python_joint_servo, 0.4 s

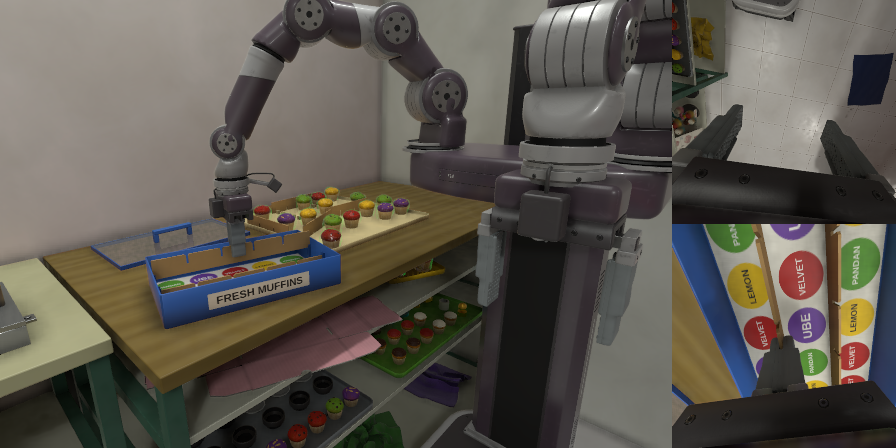R joints 35 40 30 81 0 29 -19, 408 -437 67, 0 0 -100, 28 96 0, 2. L joints -2 32 12 101 0 36 2, 466 175 172, 0 0 -100, 0 100 0, 94. Torso joints 746. Base. Camera 849 275 358, -69 -66 -28, -69 72 -2
right.servo_j([0.619, 0.702, 0.523, 1.410, -0.004, 0.505, -0.336])
right.gripper.move(0.002)
left.servo_j([-0.033, 0.554, 0.204, 1.756, -0.001, 0.628, 0.035])
left.gripper.move(0.094)
torso.move(0.746)
base.move(0.000, 0.000, 0.000)

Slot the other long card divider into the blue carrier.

right.servo_j([0.622, 0.769, 0.540, 1.373, 0.004, 0.452, -0.344])
right.gripper.move(0.000)
